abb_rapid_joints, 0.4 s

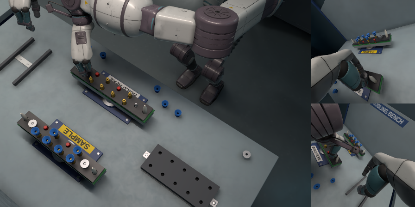R joints 115 63 -48 100 87 -85 4, 759 -357 209, 0 0 -100, 86 51 0, 23, tips 21 28 153, 22 87 155, 8 54 93. L joints 148 4 -102 89 82 -104 127, 750 -141 111, 1 2 -100, -68 -73 -2, 9, tips 22 -38 153, 24 -79 155, 9 -55 78. Torso joints 268. Base. Camera 1088 428 1058, -36 -27 -89, -63 78 2
T_ROB_R: MoveAbsJ [114.7,62.5,-47.7,100.2,87.1,-85.3,4.0], vmax, fine, tool0;
T_ROB_R: g_MoveTo 22.8;
T_ROB_R: Set_thumb [21.1,27.5,153.3];
T_ROB_R: Set_index [22.2,87.3,154.8];
T_ROB_R: Set_middle [8.4,54.2,92.9];
T_ROB_L: MoveAbsJ [148.1,4.2,-102.3,89.4,81.5,-104.1,126.7], vmax, fine, tool0;
T_ROB_L: g_MoveTo 8.6;
T_ROB_L: Set_thumb [22.4,-38.3,153.1];
T_ROB_L: Set_index [23.9,-79.0,154.7];
T_ROB_L: Set_middle [9.0,-55.5,78.3];
Set_torso [267.5];
Set_base [0.0,0.0,0.0];

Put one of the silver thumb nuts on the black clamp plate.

T_ROB_R: MoveAbsJ [114.7,62.5,-47.6,100.1,87.1,-85.2,3.9], vmax, fine, tool0;
T_ROB_R: g_MoveTo 15.6;
T_ROB_R: Set_thumb [21.5,35.0,151.8];
T_ROB_R: Set_index [22.7,79.2,153.3];
T_ROB_R: Set_middle [8.4,54.3,90.3];
T_ROB_L: MoveAbsJ [148.0,4.1,-102.3,89.3,81.5,-104.0,126.7], vmax, fine, tool0;
T_ROB_L: g_MoveTo 8.9;
T_ROB_L: Set_thumb [21.9,-37.4,153.0];
T_ROB_L: Set_index [24.8,-79.0,154.7];
T_ROB_L: Set_middle [9.0,-55.5,78.2];
Set_base [0.1,-0.1,0.0];
